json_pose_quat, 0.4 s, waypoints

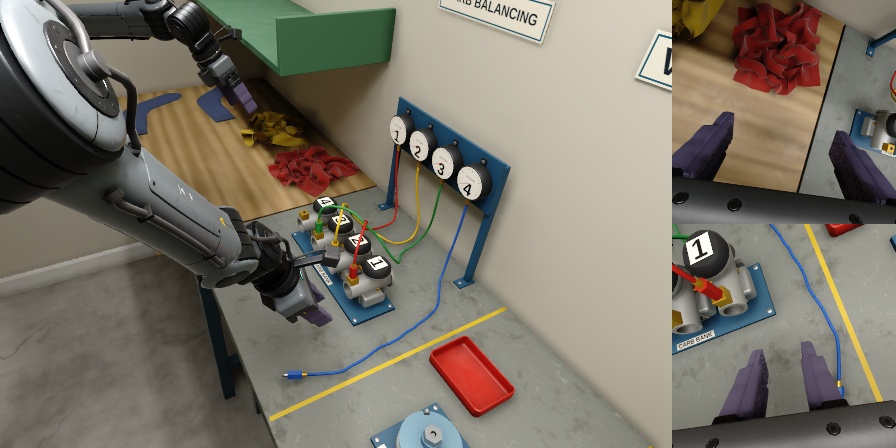R 315 -408 934, 53 2 -85, -16 -98 -12, 34. L 383 164 1069, 45 -11 -89, 12 -98 18, 94. Base. Camera 92 -834 1506, 39 67 -63, 88 -47 4
{"right": {"position": [0.315, -0.408, 0.934], "rotation": [0.037, -0.957, 0.095, -0.271], "gripper": 0.034}, "left": {"position": [0.383, 0.164, 1.069], "rotation": [0.073, 0.969, 0.080, 0.224], "gripper": 0.094}, "base": [0.000, 0.000, 0.000]}

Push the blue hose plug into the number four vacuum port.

{"right": {"position": [0.282, -0.439, 0.914], "rotation": [0.028, -0.983, 0.168, -0.061]}, "left": {"position": [0.384, 0.164, 1.069]}}
